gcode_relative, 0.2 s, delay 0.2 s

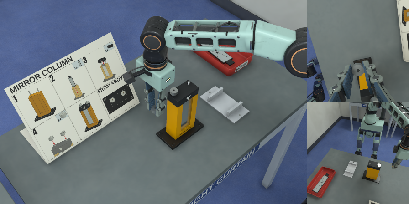R 625 284 254, 1 -1 -100, 100 2 1, 24. Base. Camera 85 799 1128, 48 -45 -75, -69 -73 0

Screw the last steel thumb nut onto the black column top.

G91 G1 X4.2 Y-39.6 Z5.8 A-0.4 B0.0 C16.1 S0.1
